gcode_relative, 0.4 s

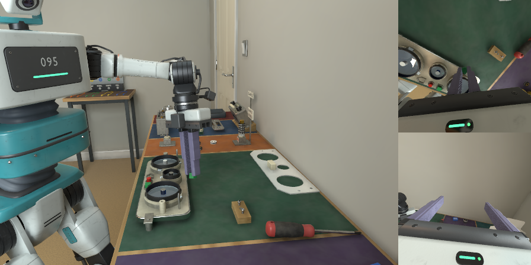R 427 -272 496, 91 41 -7, 42 -90 11, 128. L 468 114 82, 11 -12 -99, 92 -36 14, 15. Base. Camera 737 -504 395, -35 89 -29, 93 36 -3

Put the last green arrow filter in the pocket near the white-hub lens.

T2 G91 G1 X-26.6 Y7.4 Z1.5 A3.5 B-2.4 C-26.3 S10.2
